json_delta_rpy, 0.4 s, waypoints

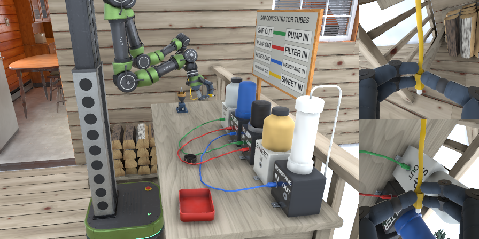R 514 -141 197, 66 12 -75, 53 63 57, 5, tips 0 -11 127, 12 10 130, -12 11 131. L 498 486 224, 50 24 -83, -83 39 -39, 3, tips 0 11 126, 12 -9 130, -12 -10 131. Base. Camera 182 -1537 621, 11 93 -36, 99 -13 -2

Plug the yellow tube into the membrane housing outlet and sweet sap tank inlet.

{"right": {"position": {"x": -2.0, "y": -5.5, "z": 7.2}, "rotation": {"roll": -0.4, "pitch": -0.8, "yaw": 1.3}, "grip": 0.00, "thumb": {"thumb_x": 0.0, "thumb_y": 10.4, "thumb_z": -6.1}, "index": {"index_x": 0.0, "index_y": -8.5, "index_z": -4.5}, "middle": {"middle_x": 0.0, "middle_y": -10.5, "middle_z": -6.5}}, "left": {"position": {"x": 0.5, "y": -7.2, "z": 4.5}, "rotation": {"roll": 0.1, "pitch": -0.5, "yaw": -1.3}, "grip": 0.00, "thumb": {"thumb_x": 0.0, "thumb_y": -15.0, "thumb_z": -10.0}, "index": {"index_x": 0.0, "index_y": 14.5, "index_z": -9.5}, "middle": {"middle_x": 0.0, "middle_y": 16.0, "middle_z": -11.0}}, "base": {"forward": 0.0, "left": 0.1, "turn_left": 0.0}}
